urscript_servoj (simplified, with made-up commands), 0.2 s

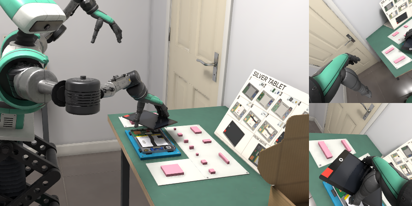R joints 111 64 -105 124 64 -50 43, 503 -144 917, 6 2 -100, 89 45 6, 96, tips 15 -19 119, 21 112 120, 4 108 125, -12 111 120, -28 103 103. L joints 116 65 -58 126 -90 105 -122, 400 208 1166, 0 0 -100, -100 0 0, 96, tips 15 12 123, 21 -106 124, 4 -106 125, -13 -107 122, -28 -104 102. Torso joints 208. Base. Camera 83 -1512 1494, 29 90 -33, 96 -29 3
right: servoj([1.9344, 1.1210, -1.8380, 2.1580, 1.1162, -0.8787, 0.7587])
right: rq_move(0)
right: set_thumb([0.015, -0.019, 0.119])
right: set_index([0.021, 0.112, 0.120])
right: set_middle([0.004, 0.108, 0.125])
right: set_ring([-0.012, 0.111, 0.120])
right: set_little([-0.028, 0.103, 0.103])
left: servoj([2.0195, 1.1406, -1.0199, 2.1955, -1.5674, 1.8327, -2.1275])
left: rq_move(0)
left: set_thumb([0.015, 0.012, 0.123])
left: set_index([0.021, -0.106, 0.124])
left: set_middle([0.004, -0.106, 0.125])
left: set_ring([-0.013, -0.107, 0.122])
left: set_little([-0.028, -0.104, 0.102])
set_torso([0.208])
set_base([0.000, 0.000, 0.0000])

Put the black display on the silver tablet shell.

right: servoj([1.9277, 1.1711, -1.8312, 2.2078, 1.0167, -0.9714, 0.9360])
right: set_thumb([0.013, -0.014, 0.120])
right: set_index([0.021, 0.108, 0.122])
right: set_middle([0.005, 0.100, 0.126])
right: set_ring([-0.013, 0.109, 0.120])
right: set_little([-0.028, 0.104, 0.103])
set_base([0.000, 0.000, 0.0001])
